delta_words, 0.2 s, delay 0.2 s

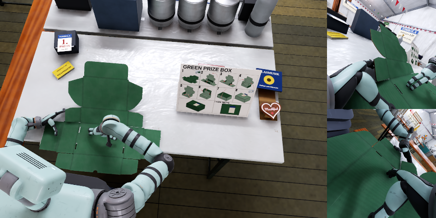R -278 1329 430, 16 99 -4, -95 16 26, 81, tips 13 -31 89, 18 110 90, 3 111 91. L -474 1317 495, 88 28 -37, -36 -8 -93, 81, tips 13 31 89, 18 -110 90, 4 -111 91. Base. Camera 2111, 2 91 40, 100 -2 0

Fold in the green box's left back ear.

R right 3 down 10 near 1 tipnear 1 tipright 3t500500501i500500500m501493505 L down 2 away 1 tipaway 0t500500500i500500500m500500500 B500500500
